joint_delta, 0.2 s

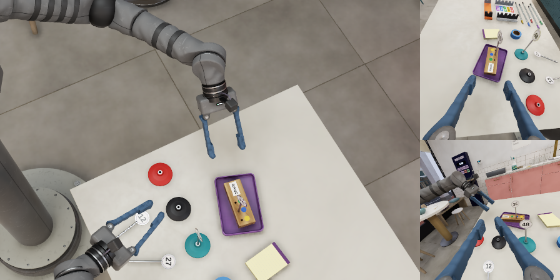R joints 4 67 -35 126 -137 4 14, 483 -174 188, 67 71 -22, 71 -70 -9, 24. L joints 53 23 -51 73 -125 76 -62, 669 35 112, 22 -63 -74, -95 -32 -1, 70. Camera 554 -612 1649, 4 40 -92, 100 1 5

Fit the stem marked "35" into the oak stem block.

done
